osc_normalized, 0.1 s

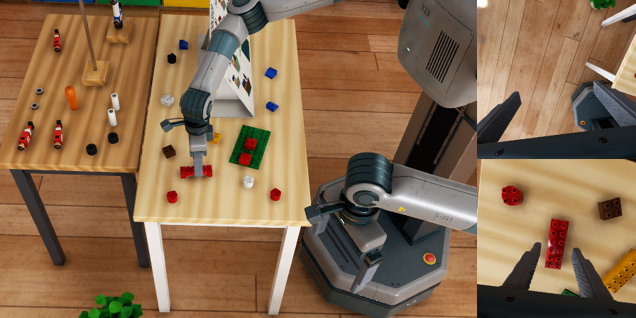R 686 -203 46, 0 0 -100, -34 -94 0, 54. L 635 370 403, 0 0 -100, 0 -100 0, 128. Base. Camera 1077 724 1365, -31 -53 -79, -89 44 5

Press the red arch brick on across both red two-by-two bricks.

[0.005, -0.001, -0.039, 0.000, 0.000, 0.000, 0.15, 0.000, 0.000, 0.000, 0.000, 0.000, 0.000, -1.00, 0.000, 0.000, 0.000]
